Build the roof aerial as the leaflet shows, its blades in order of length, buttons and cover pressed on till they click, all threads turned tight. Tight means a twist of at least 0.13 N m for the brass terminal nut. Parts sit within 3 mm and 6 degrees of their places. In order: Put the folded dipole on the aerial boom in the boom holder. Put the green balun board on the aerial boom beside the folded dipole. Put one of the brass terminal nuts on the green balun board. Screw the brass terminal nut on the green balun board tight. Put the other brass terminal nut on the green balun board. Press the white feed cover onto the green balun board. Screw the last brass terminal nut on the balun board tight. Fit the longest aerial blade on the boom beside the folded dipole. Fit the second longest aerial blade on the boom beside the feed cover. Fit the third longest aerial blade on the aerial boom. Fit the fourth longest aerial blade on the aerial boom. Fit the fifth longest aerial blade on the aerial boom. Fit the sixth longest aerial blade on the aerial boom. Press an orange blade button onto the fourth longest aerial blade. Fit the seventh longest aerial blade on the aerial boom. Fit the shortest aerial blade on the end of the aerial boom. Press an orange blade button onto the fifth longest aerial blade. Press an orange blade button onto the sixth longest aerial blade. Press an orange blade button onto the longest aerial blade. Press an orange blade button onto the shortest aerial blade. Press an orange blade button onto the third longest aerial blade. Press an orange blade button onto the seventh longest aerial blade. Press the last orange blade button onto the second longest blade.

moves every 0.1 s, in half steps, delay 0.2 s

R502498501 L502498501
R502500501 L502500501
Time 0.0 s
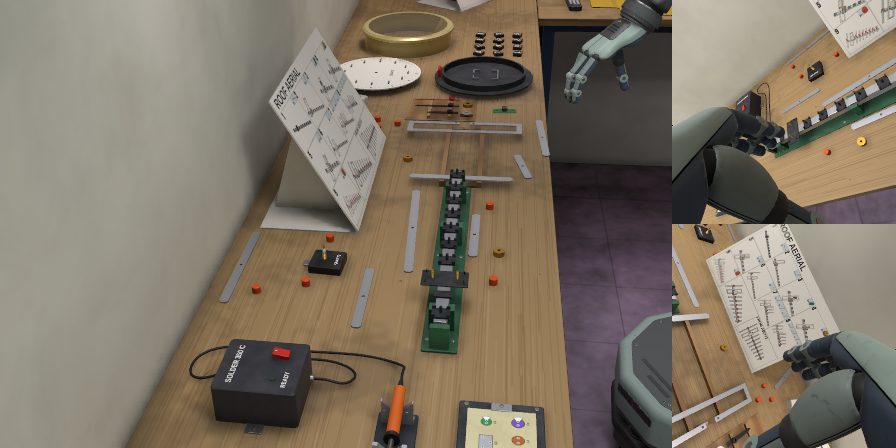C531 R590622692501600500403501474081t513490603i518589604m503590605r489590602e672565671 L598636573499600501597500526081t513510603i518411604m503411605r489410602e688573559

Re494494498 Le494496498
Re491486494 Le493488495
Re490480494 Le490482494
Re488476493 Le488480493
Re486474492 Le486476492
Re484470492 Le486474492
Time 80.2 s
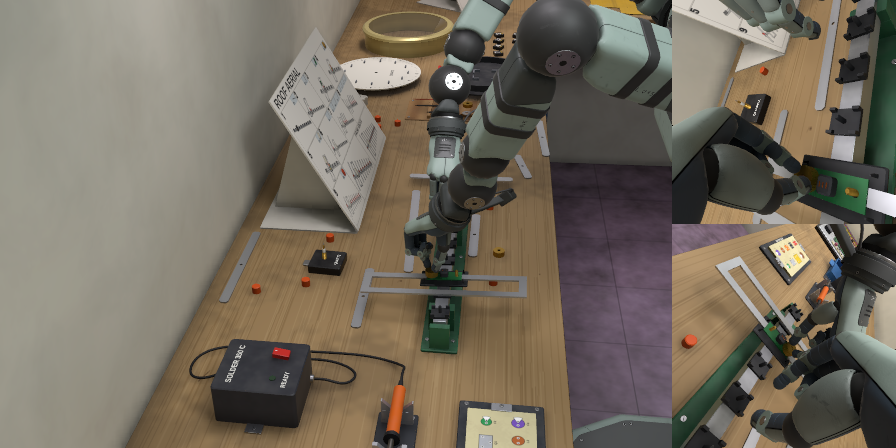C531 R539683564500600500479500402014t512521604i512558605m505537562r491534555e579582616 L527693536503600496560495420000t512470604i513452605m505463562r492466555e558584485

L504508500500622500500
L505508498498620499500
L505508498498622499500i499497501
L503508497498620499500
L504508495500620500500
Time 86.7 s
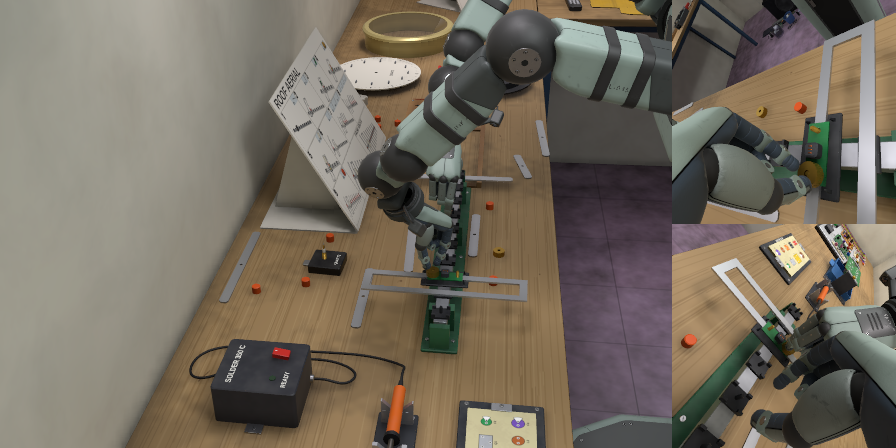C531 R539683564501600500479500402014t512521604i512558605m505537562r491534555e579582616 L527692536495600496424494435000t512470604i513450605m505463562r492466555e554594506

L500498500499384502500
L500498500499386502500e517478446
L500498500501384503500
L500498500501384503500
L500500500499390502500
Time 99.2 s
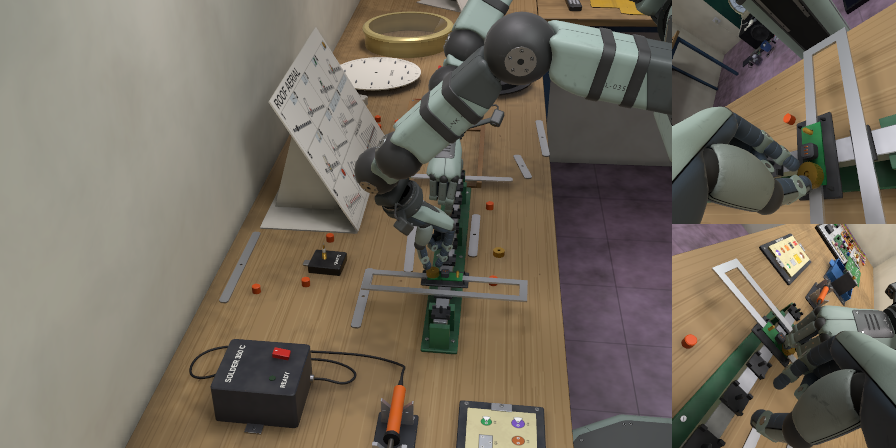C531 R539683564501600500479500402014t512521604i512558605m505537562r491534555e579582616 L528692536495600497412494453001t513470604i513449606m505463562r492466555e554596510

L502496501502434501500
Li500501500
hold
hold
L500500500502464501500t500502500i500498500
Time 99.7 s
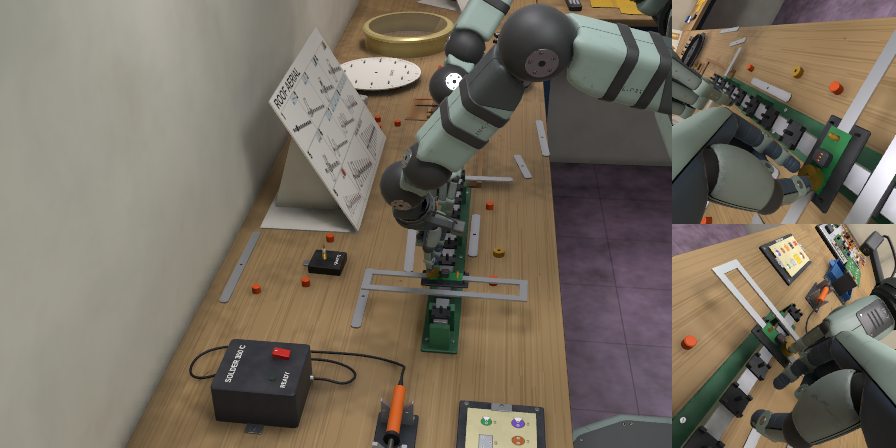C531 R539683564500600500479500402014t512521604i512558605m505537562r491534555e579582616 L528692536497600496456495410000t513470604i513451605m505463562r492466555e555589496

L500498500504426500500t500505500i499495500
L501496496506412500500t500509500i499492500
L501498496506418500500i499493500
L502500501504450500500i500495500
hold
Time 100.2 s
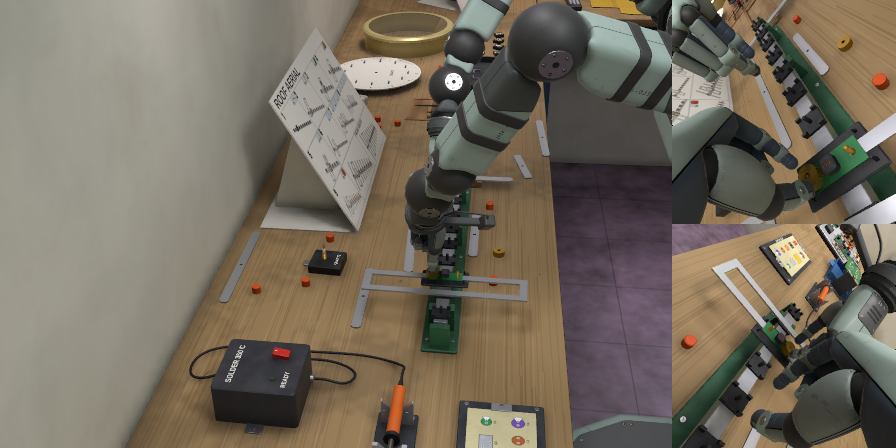C531 R539683564501600500479500402014t512521604i512558605m505537562r491534555e579582616 L527692536499600498506498400009t512476605i513446605m505463562r492466555e557586488

L499502502
L500506500
L502508501
L504508501
L504508501
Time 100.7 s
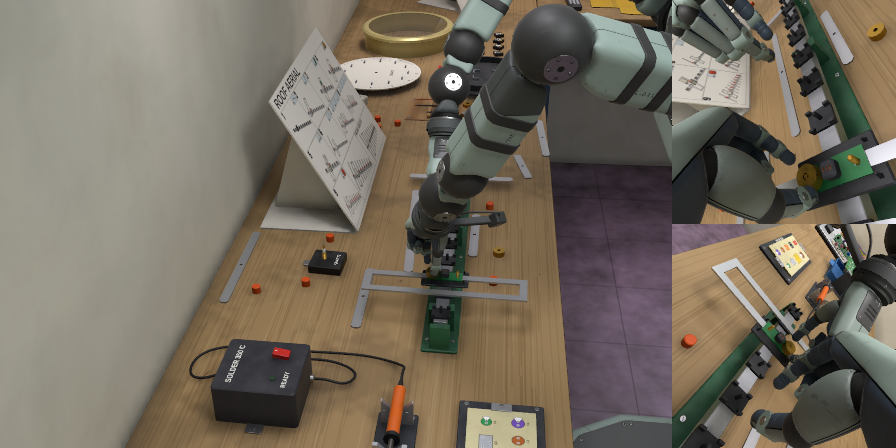C531 R539683564501600500479500402014t512521604i512558605m505537562r491534555e579582616 L527693536500600500520500402014t512479604i513442605m505463562r492466555e557586485

L502508501
hold
L502502501
hold
hold
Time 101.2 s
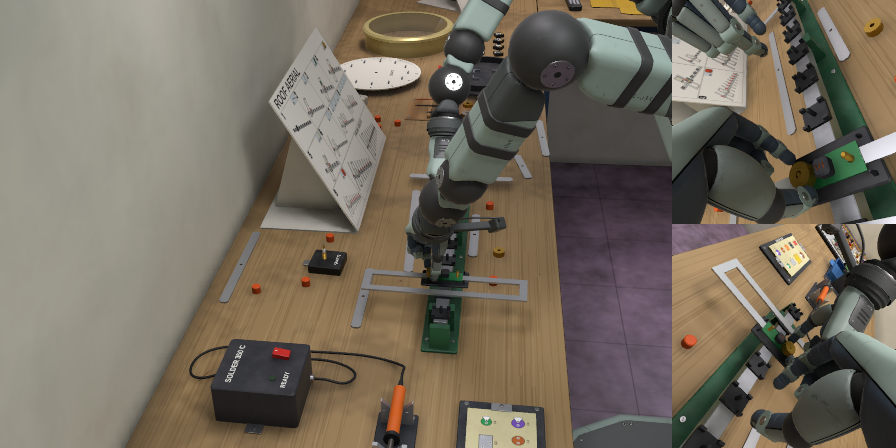C531 R539683564501600500479500402014t512521604i512558605m505537562r491534555e579582616 L527695536500600500520500402014t512479604i513442605m505463562r492466555e557588486

hold
Lt500496500i500504500
Lt500494500i500506500
Li500501500
Lt501492498i501509498m500500499r500500499
Lt502480493i503520492m500500497r500500498
Lt504469486i505531485r500500497
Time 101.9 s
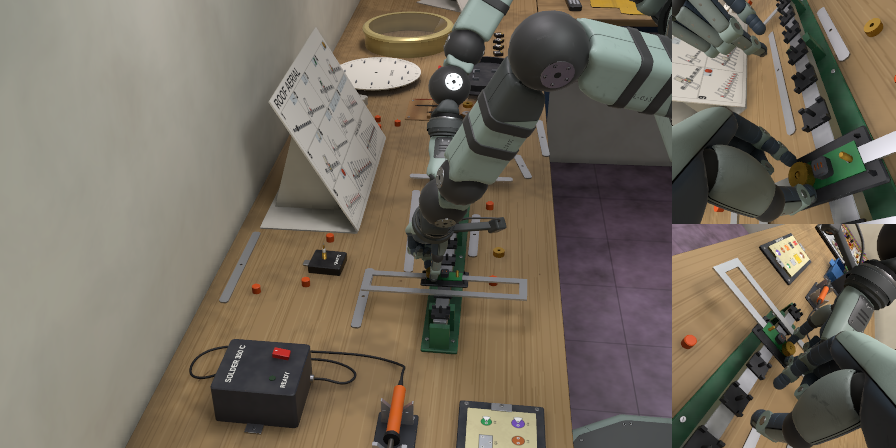C531 R539683564501600500479500402014t512521604i512558605m505537562r491534555e579582616 L527695536500600500520500402011t512477605i513444606m505463562r492466555e556588486

Lt505467483i506532482m500500497
Lt506466483i507534482m500500497r500500498
Li506534481r500500498
Lm500500497r500500498
Lr500500498
Lm500500497r500500498
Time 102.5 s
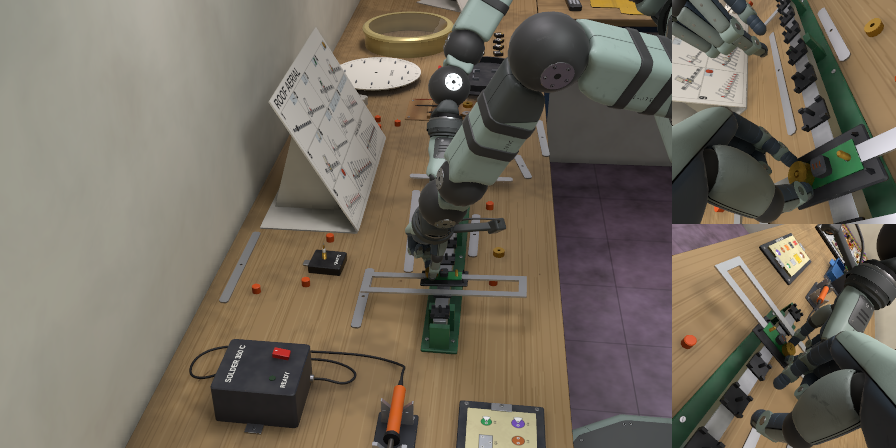C531 R539683564501600500479500402014t512521604i512558605m505537562r491534555e579582616 L527695536500600500520500402007t511474604i513445606m505463557r492466551e556588485

Lr500499498
Lm500500498r500499498
Lm500499498r500499498
hold
Lr500499499
hold
hold
Lt507467484
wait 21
Lt508467484
hold
hold
hold
hold
hold
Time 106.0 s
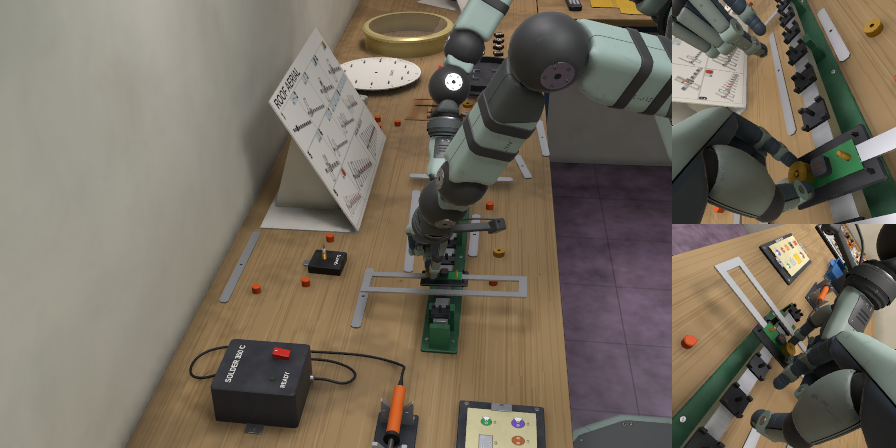C531 R539683564501600500479500402014t512521604i512558605m505537562r491534555e579582616 L527695536500600500520500402008t512474604i513446606m506462552r492464547e556588485

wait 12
L504500500499512502500
L506500500499524502500
L506500500498528499500
L506500500498530499500t505467484
L506500502498532499500
L507500503498532499500t502468484
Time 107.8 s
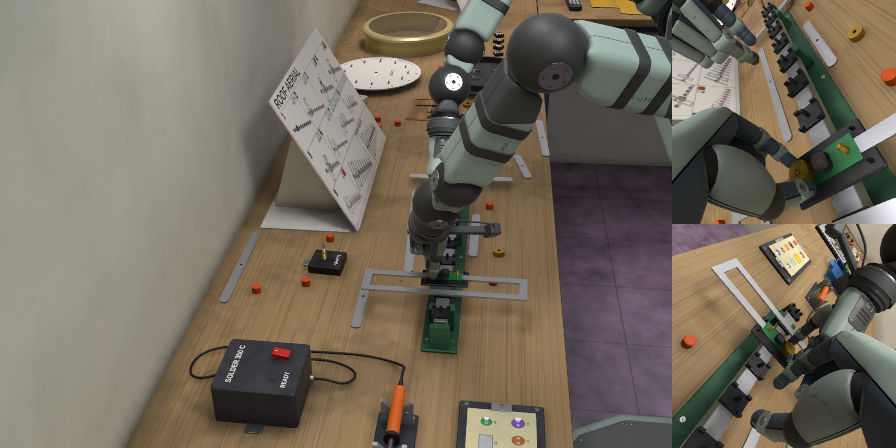C531 R539683564501600500479500402014t512521604i512558605m505537562r491534555e579582616 L527695536499600501505501400008t515474604i513446605m506462552r492464547e556589487

L508500501498532499500t500468484
L506500502498530499500
L506500502498530499500
L506498502498532499500
L506498502500532500500
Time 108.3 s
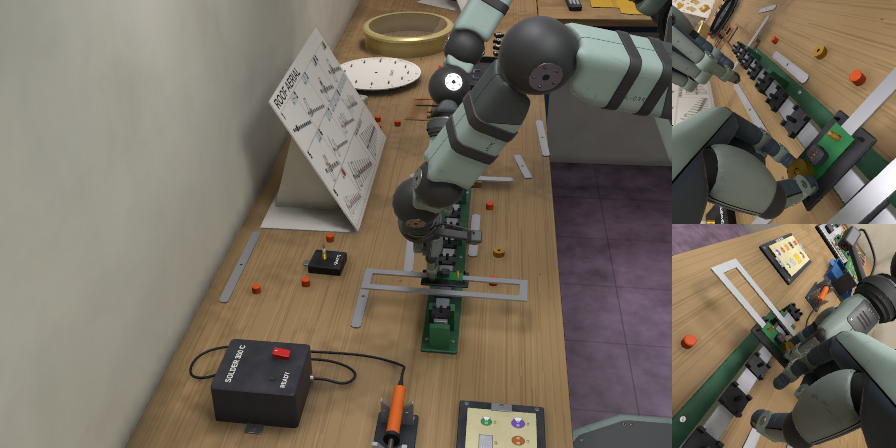C531 R539683564501600500479500402014t512521604i512558605m505537562r491534555e579582616 L527695536499600500477500403006t517473604i513448605m506462552r492464547e555591491

L506500500501530498500
L506500500501520498500t498468484
hold
L506498500
hold
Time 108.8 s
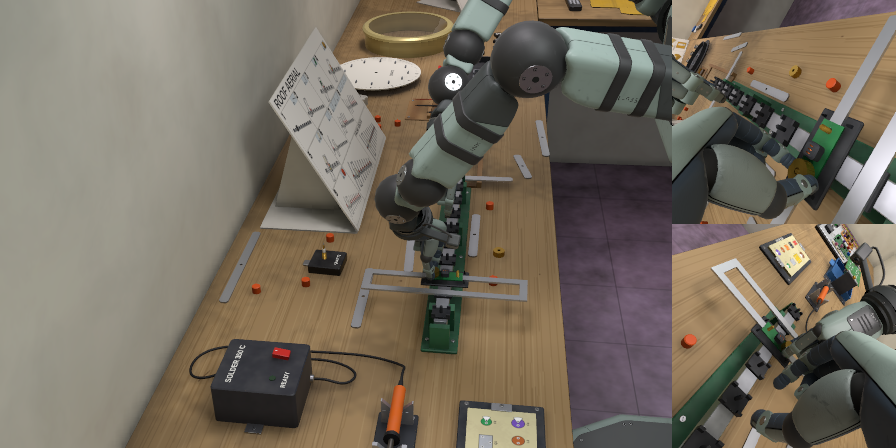C531 R539683564501600500479500402014t512521604i512558605m505537562r491534555e579582616 L527695536500600500453500412005t517473604i513448605m506462552r492464547e553594495

Lt497475489i505525488
L504500501500498500500t499491497i502509497
L502500501500494500500t500501500i500499500
L504498501500492500500
L504498501500486500500
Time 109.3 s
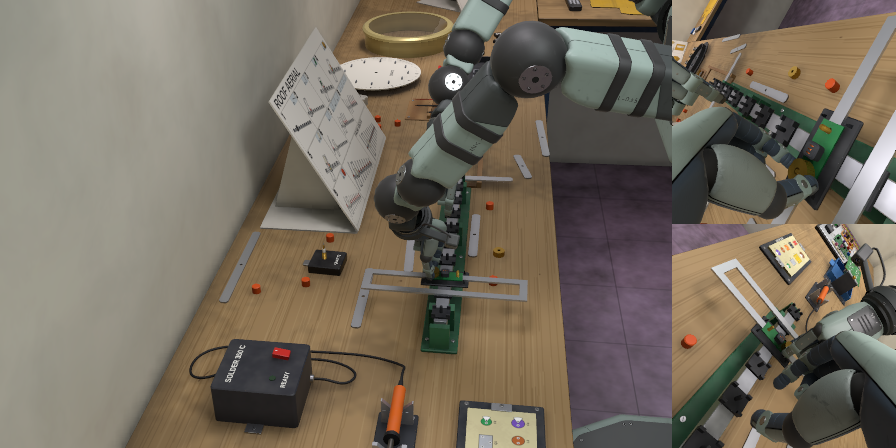C531 R539683564501600500479500402014t512521604i512558605m505537562r491534555e579582616 L527695536499600500453500412006t517473604i513448605m506462552r492464547e553594495

L502498501499462502500t500500499i500500499
L500498500499438502500t500502500i500498500e509484461
L500498500500420500500t500503500i500496500
L503498499500418500500
L503498499499448502500i500499500
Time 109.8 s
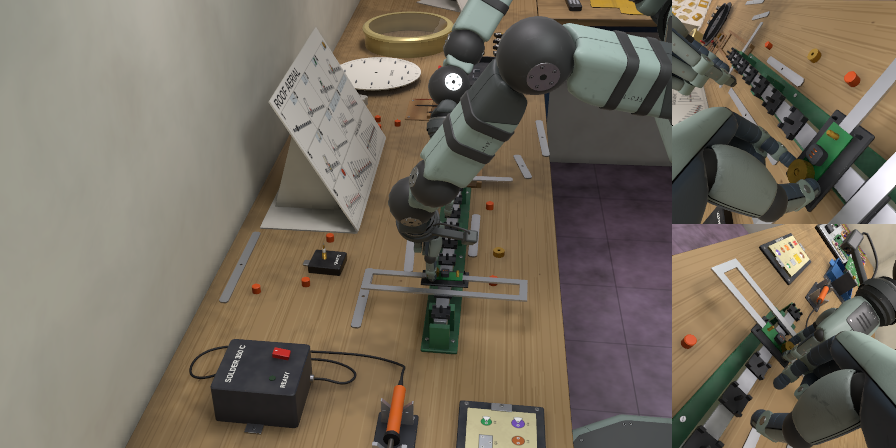C531 R539683564501600500479500402014t512521604i512558605m505537562r491534555e579582616 L527696536499600499481499402010t517477604i513446605m506462552r492464547e555591490

hold
hold
L499500502500500500500i500501500
Li500501500
hold
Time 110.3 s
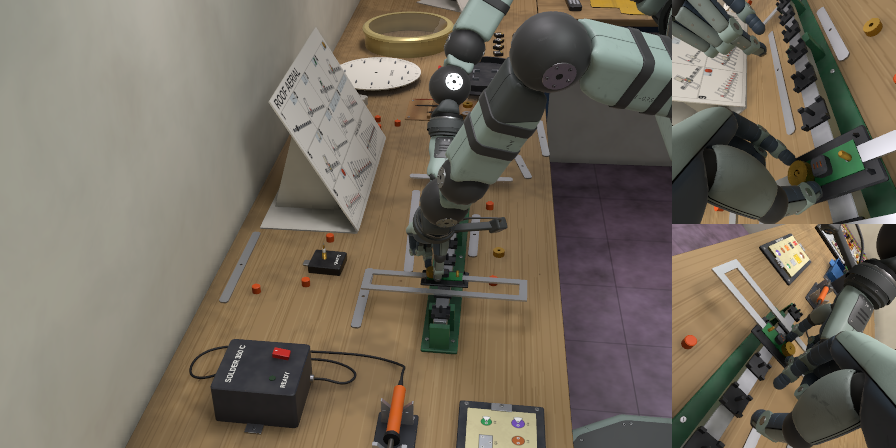C531 R539683564501600500479500402014t512521604i512558605m505537562r491534555e579582616 L527695536499600499520500402014t517479604i513443605m506462552r492464547e557588485

L504498500t496499500i500498501m500501510r500502509
Lt496496500
Lr500501507
Lt498495500r500500502
Lt500493498i501509498
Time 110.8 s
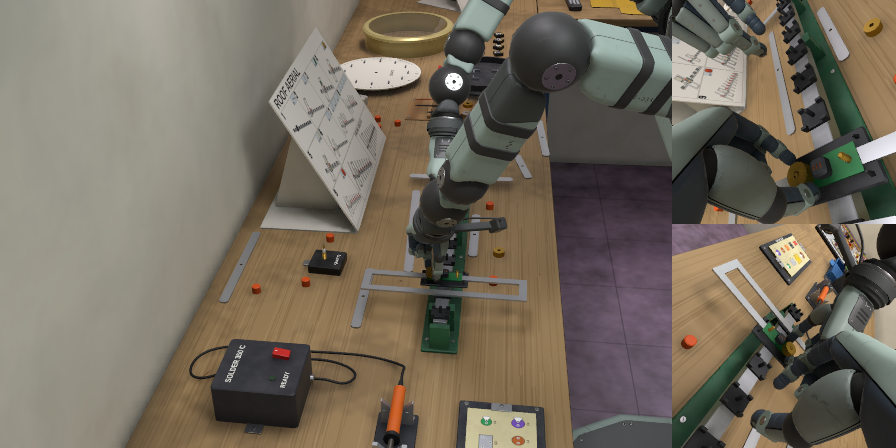C531 R539683564501600500479500402014t512521604i512558605m505537562r491534555e579582616 L527695536500600500520500402012t514478604i513442605m506464560r492466554e557588485

Lt501481493i503521493m500500498r500500498
Lt503470486i505531486m500500497
Lt503468484i505532483r500500497
Lt503470486i504527486m500500497
Lt503471486r500500498
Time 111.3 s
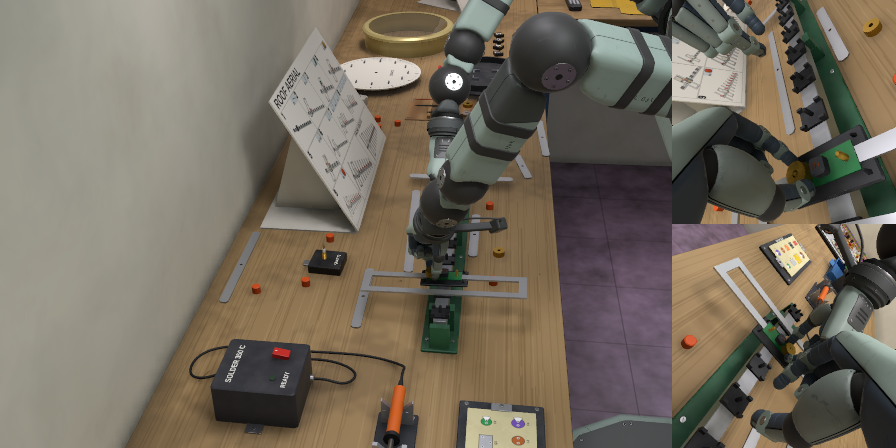C531 R539683564501600500479500402014t512521604i512558605m505537562r491534555e579582616 L527696536500600500520500402006t514474604i514448605m506463560r492466554e557588485

Lt503469484i505528485m500500497r500500498
Lt503468484i505529485r500500498
Lt503468483i505529484m500500497r500500498
Lr500500498
hold
Lm500499498r500499498
hold
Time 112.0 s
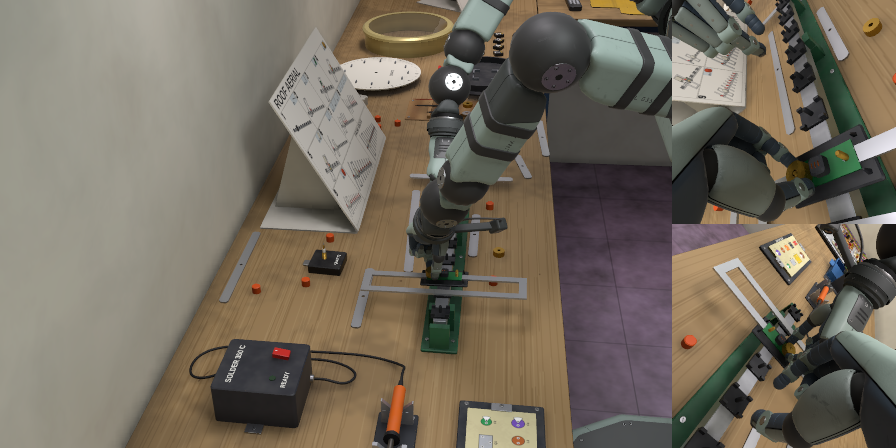C531 R539683564501600500479500402014t512521604i512558605m505537562r491534555e579582616 L527696536500600500520500402005t514473604i513448604m506463555r492466549e557588485

hold
L501498503500514500500
L501498503500526500500r500499499
L501498503500530500500
L501498503500530500500
L503498503500532500500
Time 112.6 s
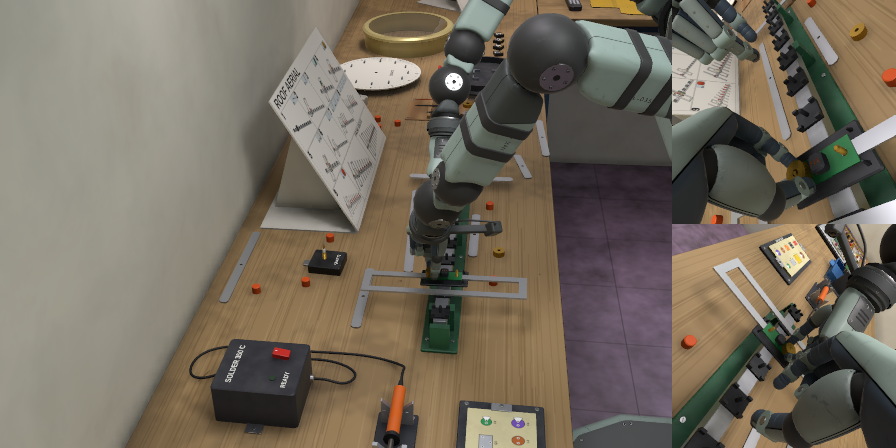C531 R539683564501600500479500402014t512521604i512558605m505537562r491534555e579582616 L527696536500600500508500400006t515473604i513448604m506462553r492464547e556589486

L503498503500532500500
L504498501500532500500
L504498501500532500500t497469484
L501498503500532500500
L501498503500532500500t495472486i505527486
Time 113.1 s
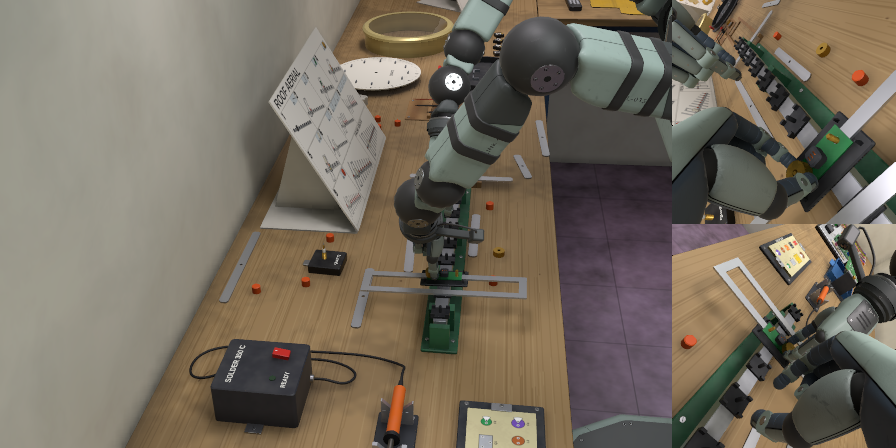C531 R539683564501600500479500402014t512521604i512558605m505537562r491534555e579582616 L527696536500600500480500402005t519472603i513448604m506462553r492464547e555591489

L501498503500532500500t496470484i506530484
L501498503500530500500t495470484
L501498503500518500500
Lt494470484
hold
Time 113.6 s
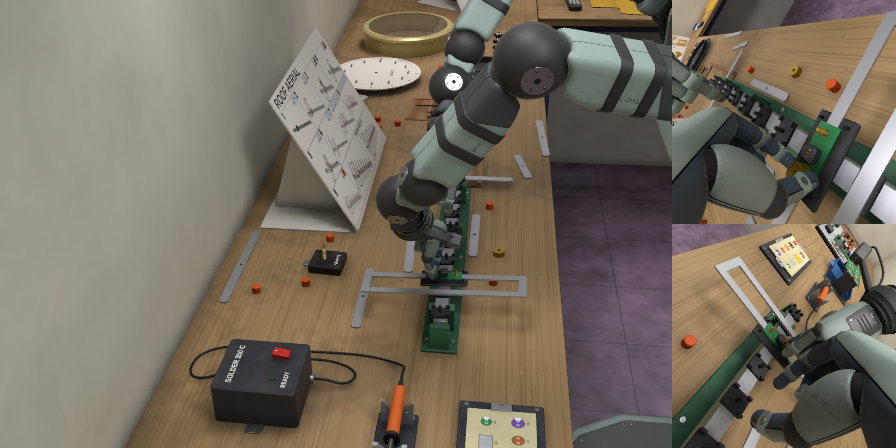C531 R539683564501600500479500402014t512521604i512558605m505537562r491534555e579582616 L527696536500600500454500411004t519472603i513448604m506462553r492464547e554594494

hold
L501498503499498502500t495484494i503516494
L501498503499494502500t501500500i500501500
L501498503500492500500t500501500i500499500
L502498501500486500500
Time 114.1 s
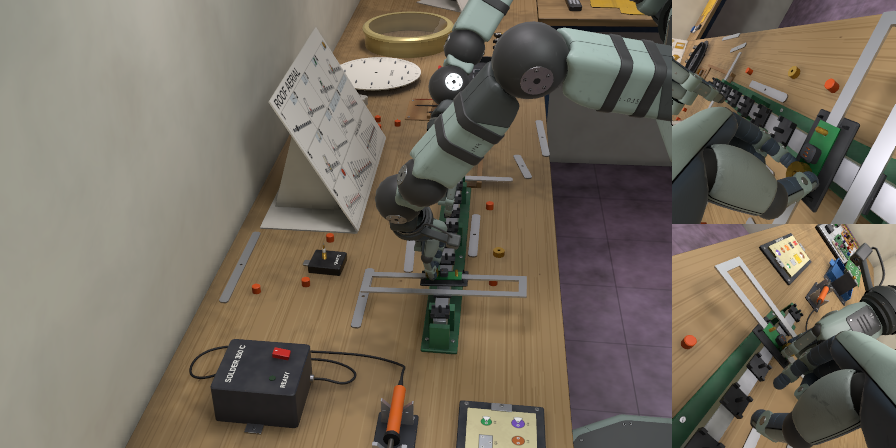C531 R539683564501600500479500402014t512521604i512558605m505537562r491534555e579582616 L527696536499600500454499411005t519472604i513448605m506462553r492464547e553594495

L502498501500462500500t499500500i500499500
L502498501500438500500i500499500
L503498499500422500500t499501499i500497500
L503498499499418502500t498501499i500498500e511486461
L502498501499446502500i500499500
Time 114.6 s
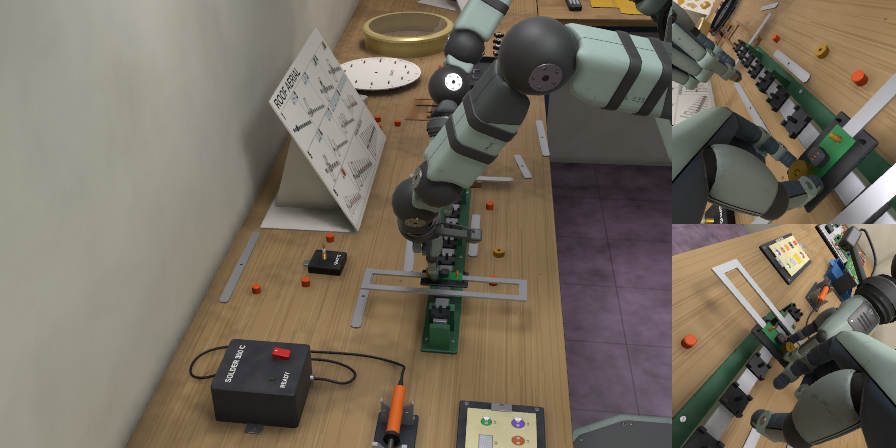C531 R539683564501600500479500402014t512521604i512558605m505537562r491534555e579582616 L527695536500600500481500402009t520476604i513446605m506462553r492464547e555591490

L502498501
L502500501500498500500i500501500
hold
Lt501499500
hold
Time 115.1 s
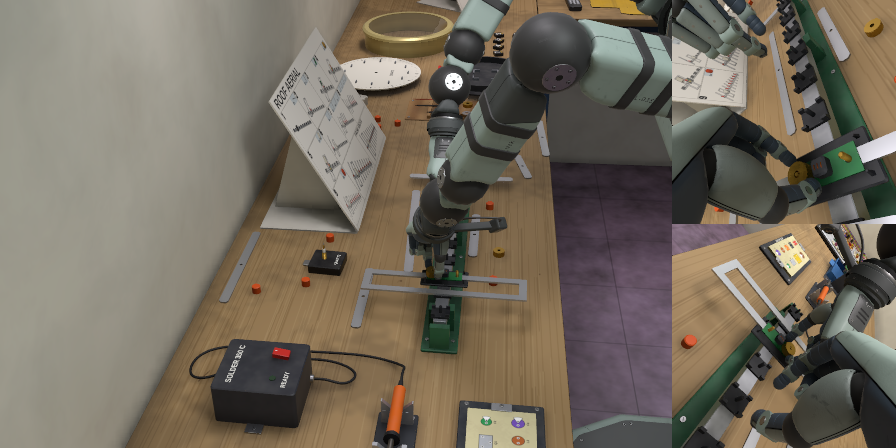C531 R539683564501600500479500402014t512521604i512558605m505537562r491534555e579582616 L527695536499600500520500402011t518477603i513445605m506462553r492464547e557588485

Lt494504501i500501501m499501510r500502509
Li500503501
hold
Li500506500r500500502
Lt500495499i501505498
Lt501484496i502516494m500500498r500500498
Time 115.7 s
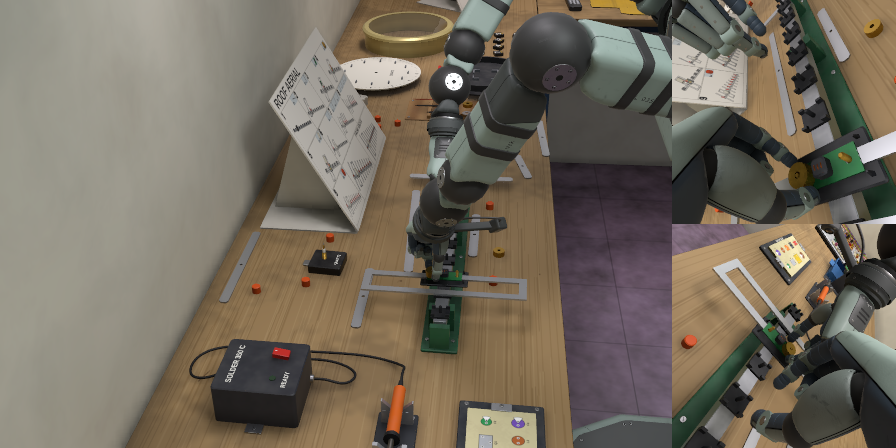C531 R539683564501600500479500402014t512521604i512558605m505537562r491534555e579582616 L527695536499600500520500402013t513481604i513446606m505464562r492466555e557588484

Lt503473490i505526487m500500497
Lt504467485i507533481r500500497
Lm500500497
Lt504467485i507534480r500500498
Lt504468485m500500497r500500498
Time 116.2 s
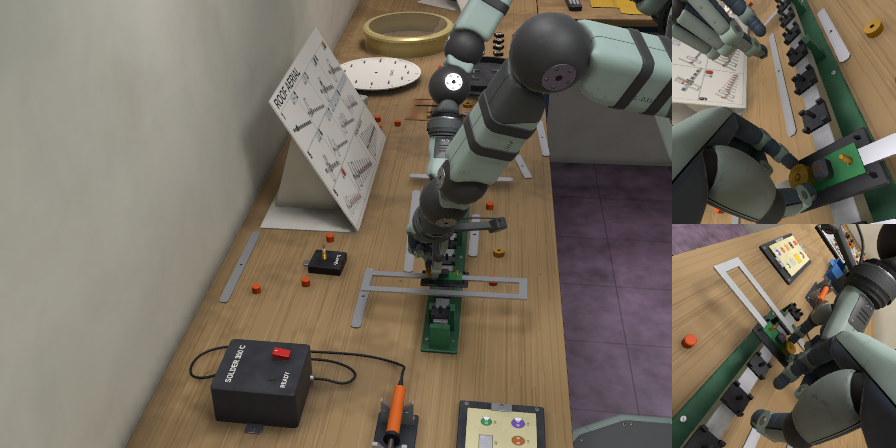C531 R539683564501600500479500402014t512521604i512558605m505537562r491534555e579582616 L527695536499600500520500402009t513477603i513448605m505463560r492466553e557588485

Lr500500498
Lm500500497r500500498
Lr500500498
Lm500500498r500499498
Lm500500498r500499498
Lm500500498
Lt504469486m500499498r500499499
hold
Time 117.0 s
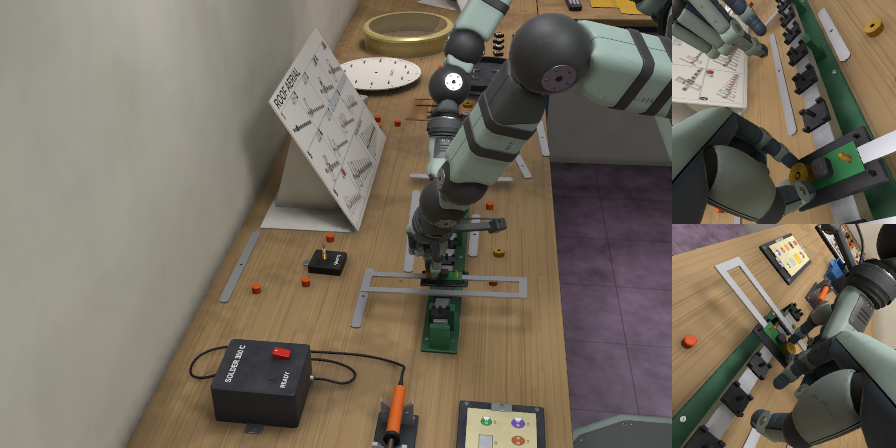C531 R539683564501600500479500402014t512521604i512558605m505537562r491534555e579582616 L527695536499600500520501402008t513476603i513447606m505463555r492466549e557589484

Lr500499499
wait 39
L504500500498512499500
L504500500498524499500
L504502500498530499500
L506502500498532499500
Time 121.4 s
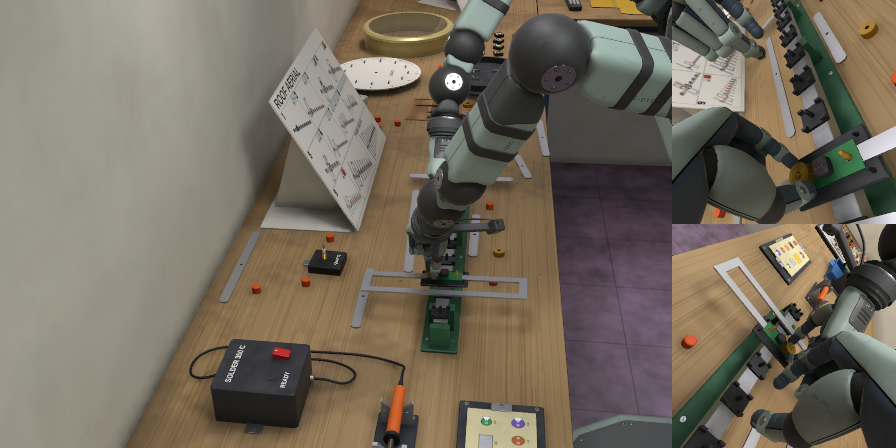C531 R539683564501600500479500402014t512521604i512558605m505537562r491534555e579582616 L527695536499600500514500401009t514476604i513447606m505462553r492464547e556589485

L506500500498532499500
L504500501500530500500t500468485i507534480
L504500501500530500500
L504500501500532500500
L504500501500532500500
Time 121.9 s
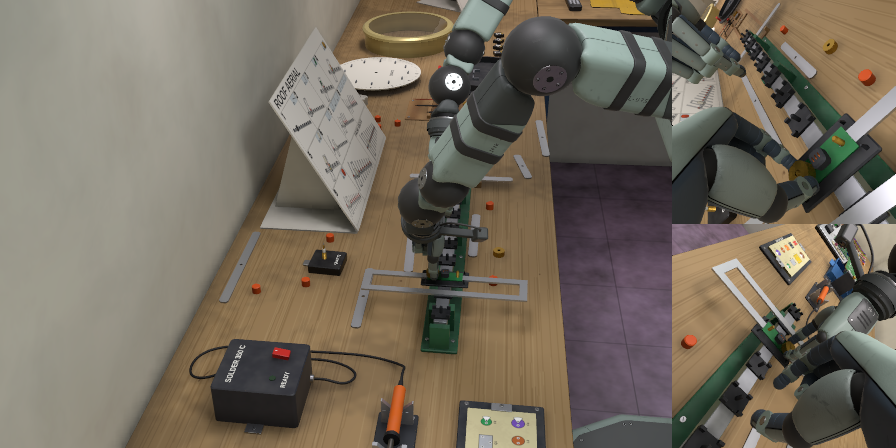C531 R539683564501600500479500402014t512521604i512558605m505537562r491534555e579582616 L527695536499600500485500401006t518475604i513450605m505462553r492464547e555591488

L504500501500532500500
L506500500498532499500t495469485
L506500500498530499500
L506500500500520500500
Lt493469485i507534479
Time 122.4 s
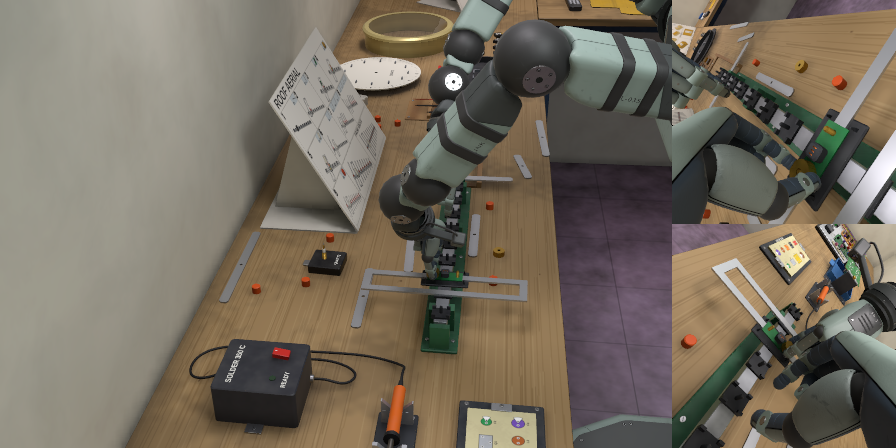C531 R539683564501600500479500402014t512521604i512558605m505537562r491534555e579582616 L527695536499600500460499408005t521474604i513449605m505462553r492464547e554593493

L502500501t494472487i507532481
Lt494471486i507533480
Lt497476490i505527486
L499500502500498500500t499491498i502510497
L499500502500494500500t501500500i500499500
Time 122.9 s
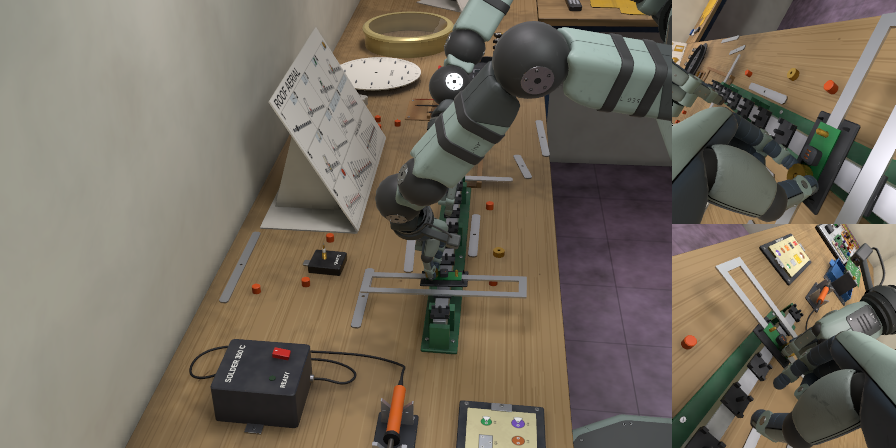C531 R539683564500600500479500402014t512521604i512558605m505537562r491534555e579582616 L528695536499600500453500412005t517474604i513450605m505462553r492464547e553594494

L499500502500492500500t500500499
L502500501500486500500t499500500
L502500501500462500500t499500500i500500499
L502498501499436502500t499502500i499498500
L502498501499420502500t498504500i500495500m500501502r500501502
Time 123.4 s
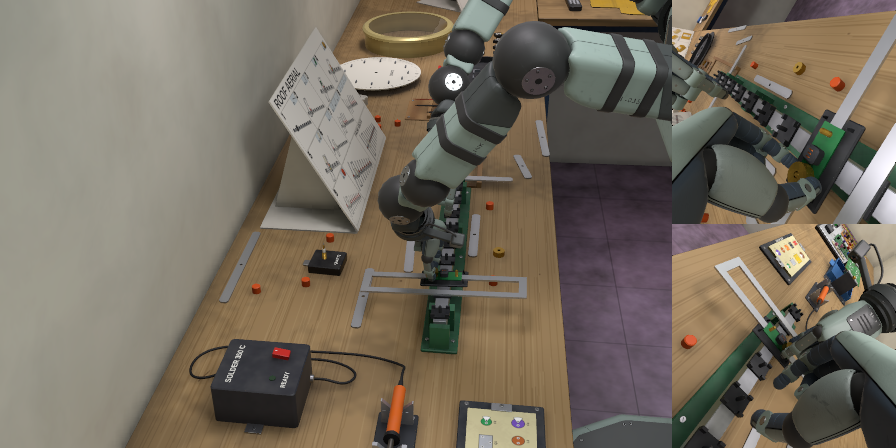C531 R539683564501600500479500402014t512521604i512558605m505537562r491534555e579582616 L527696536500600500462500408009t519477604i513447605m505462553r492464547e554594493

L503498499500418500500t496504500i500495500m500501503r500502505
L503496499502446501500t496501500i500497500m500501506r500502506
Lr500501505
Lt498499500r500500504
Lm500500502
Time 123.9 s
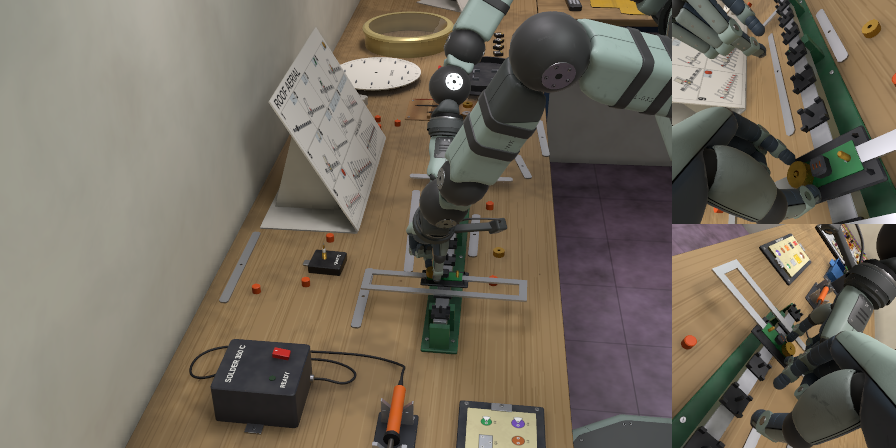C531 R539683564500600500479500402014t512521604i512558605m505537562r491534555e579582616 L527695536499600500520500402015t514480604i513442605m505463557r492466552e557588485

Li500501500m500500504r500500502
Lt499496500i500505500
hold
L502500501t500496500i499500500
Lt500498500i500504499
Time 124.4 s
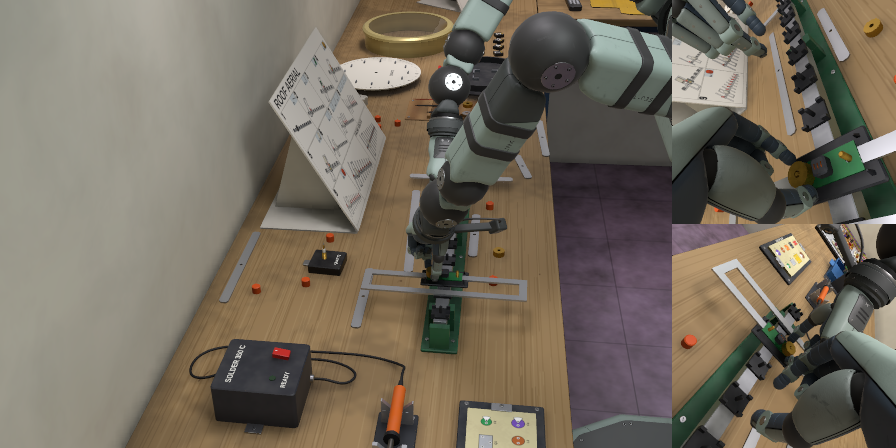C531 R539683564501600500479500402014t512521604i512558605m505537562r491534555e579582616 L527695536499600500520500402012t513478604i513444606m505464562r492466556e557588485

Lt501487496i502514495m500500498r500500498
Lt503476490i505525489m500500497
Lt505467484i507533483r500500497
Lm500500497
L502498501498498499500i507533482r500500498
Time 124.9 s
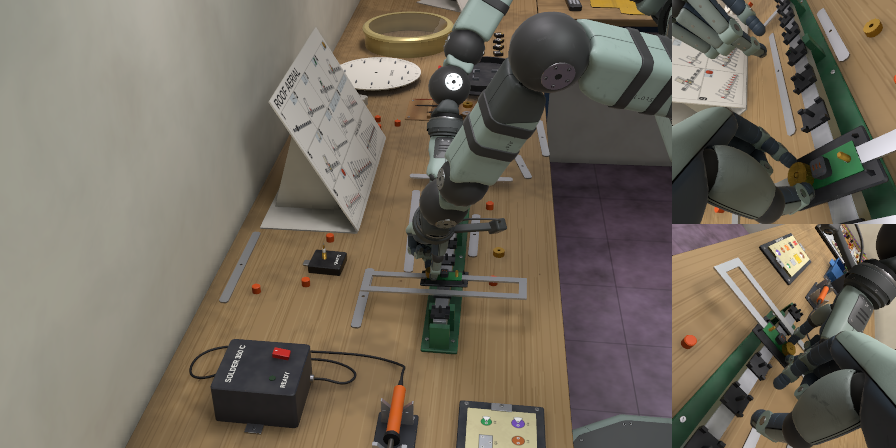C531 R539683564501600500479500402014t512521604i512558605m505537562r491534555e579582616 L527695536499600500520500402008t512475604i513446605m505463560r492466554e556588485

Lm500500497r500500498
Li507534481r500500498
Lm500500497r500500498
Lr500500498
Lm500500498r500500498
Lm500499498r500499498
hold
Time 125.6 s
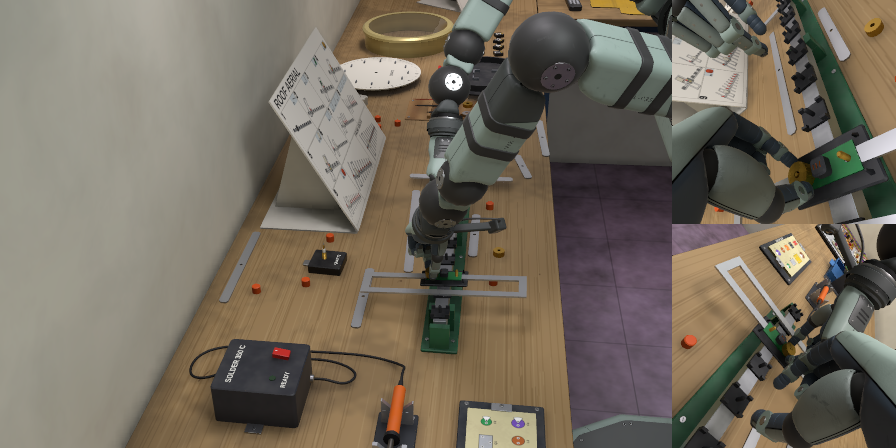C531 R539683564501600500479500402014t512521604i512558605m505537562r491534555e579582616 L527695536500600500520500402008t512475604i513446605m505463555r492466549e557588485

Lr500499499
Lr500499499
hold
Lr500499499
hold
hold
hold
hold
hold
hold
hold
hold
hold
hold
Lt506469484
hold
Lt506469485
hold
hold
hold
hold
hold
hold
Lt506469485
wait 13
Li507534481
hold
Lt507469485
hold
hold
Lt506469485
L504500500499500502500
L504500500500510500500
L506500500498522499500
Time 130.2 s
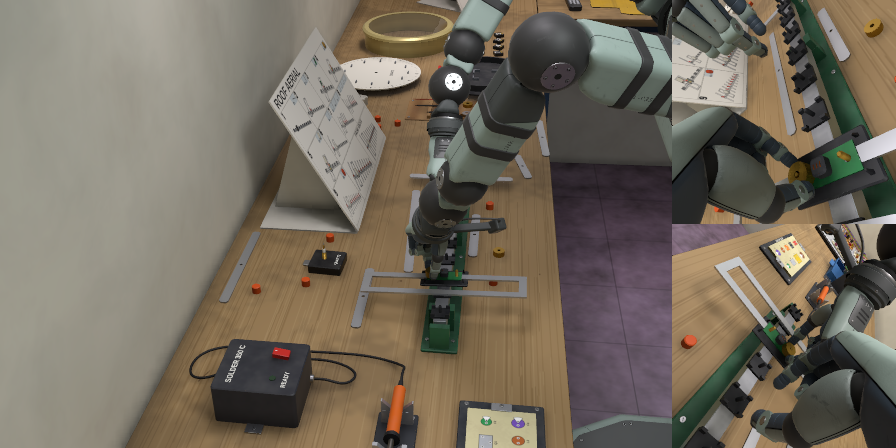C531 R539683564501600500479500402014t512521604i512558605m505537562r491534555e579582616 L527695536500600500520500402008t513475604i513446605m505462553r492464547e556588485

L504500500498530499500
L506500500498532499500
L506502500498530499500
L508502501498530499500t501469485
L506500500498530499500
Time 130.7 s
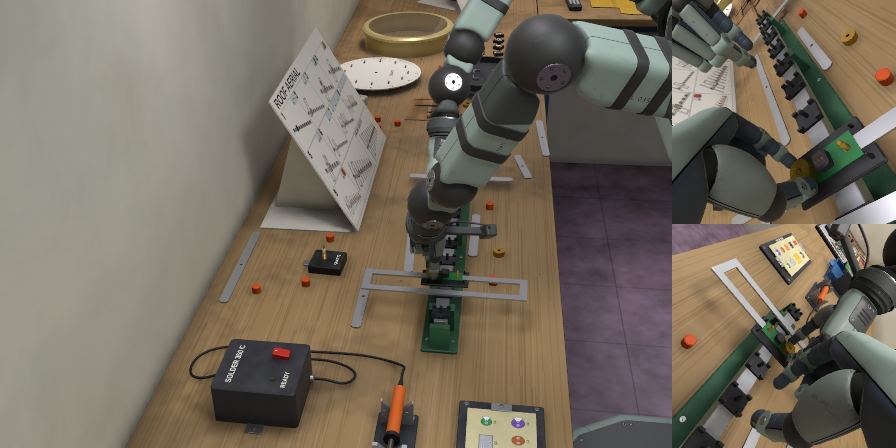C531 R539683564501600500479500402014t512521604i512558605m505537562r491534555e579582616 L527695536499600501500501400008t517474604i513446605m505462553r492464547e556589487

L506500502498532499500i507530483
L506500502498532499500
L506500500500530500500
L506500500500532500500t497470485
L506498500498530499500
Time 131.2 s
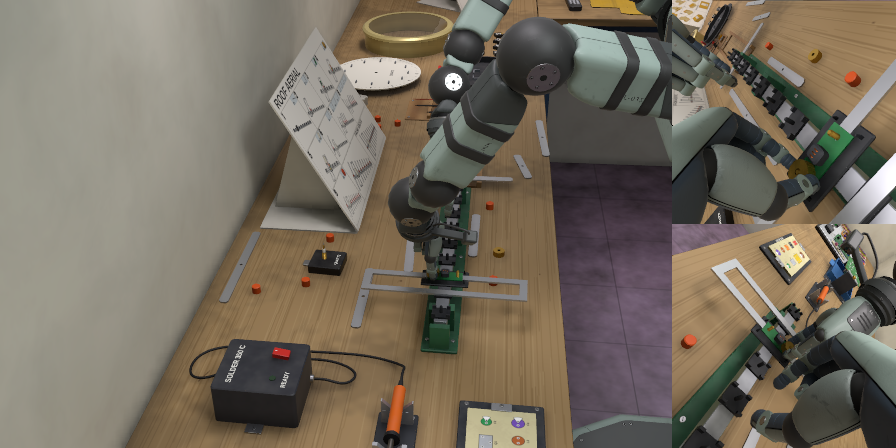C531 R539683564501600500479500402014t512521604i512558605m505537562r491534555e579582616 L527695536499600500471500404005t519474604i513449604m505462553r492464547e554592492

L507500498498520499500t494470485i507530482
L507500498
Lt492471486
hold
Lt495476490i505526487
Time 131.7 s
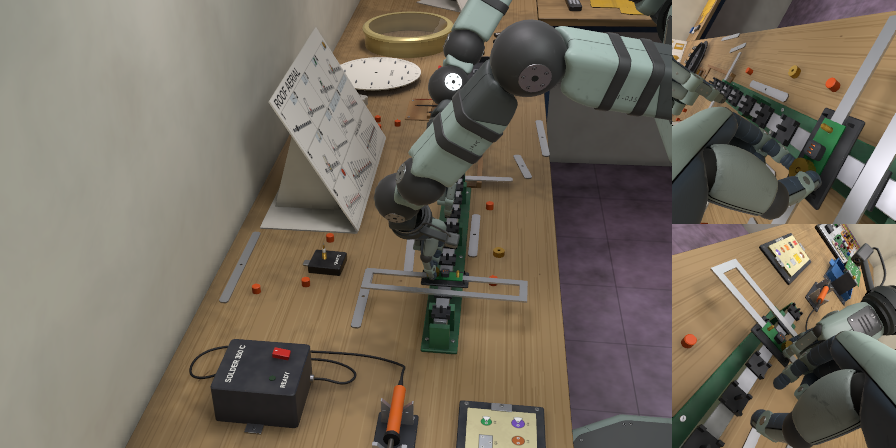C531 R539683564501600500479500402014t512521604i512558605m505537562r491534555e579582616 L527695536499600500453499412005t521473603i513449604m505462553r492464547e553594495

L504500500500498500500t497490497i502511496
L504500500500494500500t501500500i500499500
L504500500500492500500t500501500
L504498500500488500500
L502498501500466500500i500500499e503498471
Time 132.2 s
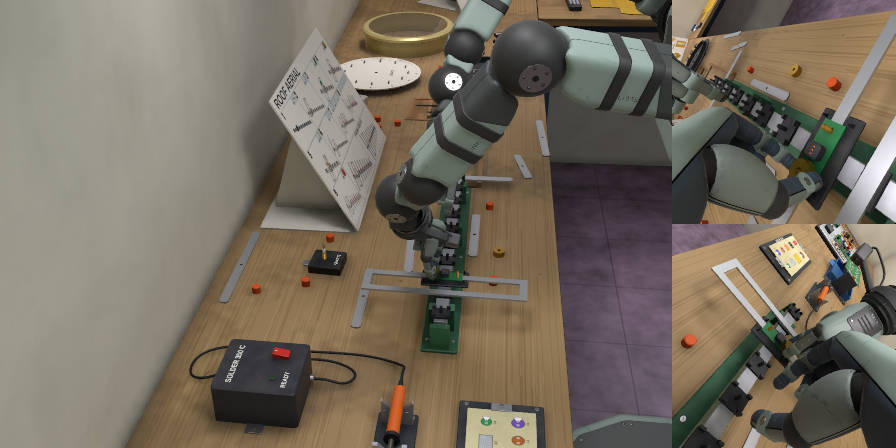C531 R539683564501600500479500402014t512521604i512558605m505537562r491534555e579582616 L527695536499600500455499411007t522474604i513448605m505462553r492464547e554594495

L502498501500440500500t500502500i500498500
L501498498500422500500t500502499
L503498499499416502500t500502499
L502498501501442503500t497502500i500499500m500501503r500501503
hold
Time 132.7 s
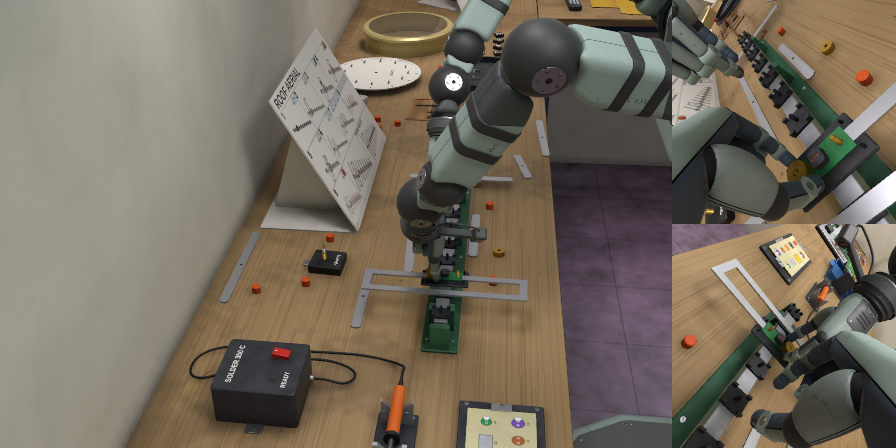C531 R539683564501600500479500402014t512521604i512558605m505537562r491534555e579582616 L527696536500600500495500400010t521477604i513445605m505462553r492464547e555590487

Lt497500501
L497498501500500500500
hold
Lt495500500i499497501m500500507r500501506
L500498500t495497500i499501501
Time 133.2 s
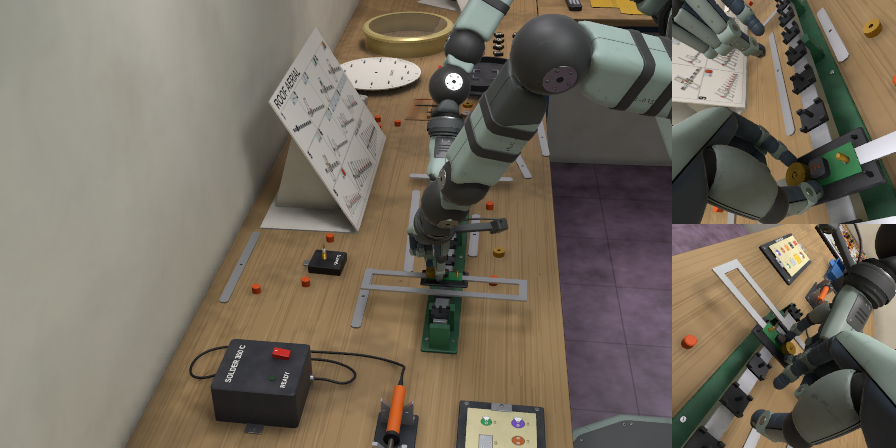C531 R539683564501600500479500402014t512521604i512558605m505537562r491534555e579582616 L527696536500600500520500402012t518479604i513446604m505463556r492465549e557589484

Lt496496500
Lt498496500i499503500
Lt499501500i500504500
Li500505500
Lt500493499i500505499
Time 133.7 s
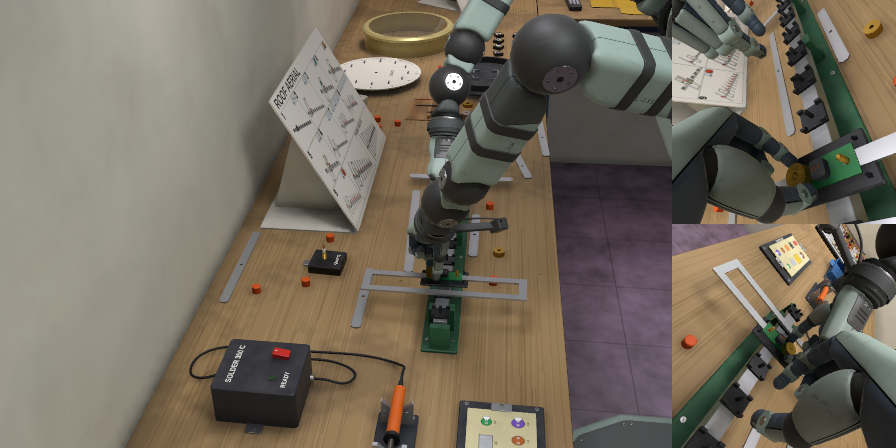C531 R539683564501600500479500402014t512521604i512558605m505537562r491534555e579582616 L528695536500600500521500402010t513477605i513446605m505464563r492466555e557589484

Lt502478493i503516493m500500498r500500498
Lt504466485i506527485m500500497
Lt504464482i506530482r500500497
Li506531482m500500497
Lt503466483r500500498
